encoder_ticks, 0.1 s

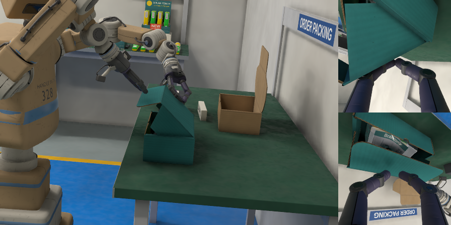R joints 146 -3 -98 118 -63 -5 102, 386 36 991, 64 30 -71, -43 90 0, 14, tips 0 -16 147, 0 15 147. L joints 113 52 -110 90 -30 35 10, 525 193 930, 27 -78 -57, 81 50 -30, 0, tips 0 8 145, 0 -6 146. Torso joints 353. Base. Camera 430 -1566 1347, 3 97 -26, 100 -1 8
3711,2014,937,3393,1329,1996,3210,14,0,-16,147,0,15,147,3330,2640,798,3068,1712,2441,2164,0,0,8,145,0,-6,146,353,0,0,2048

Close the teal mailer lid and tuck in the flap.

3691,1968,935,3335,1343,1986,3174,14,0,-16,147,0,15,147,3328,2643,798,3072,1713,2438,2162,0,0,5,144,0,-3,144,353,0,0,2048
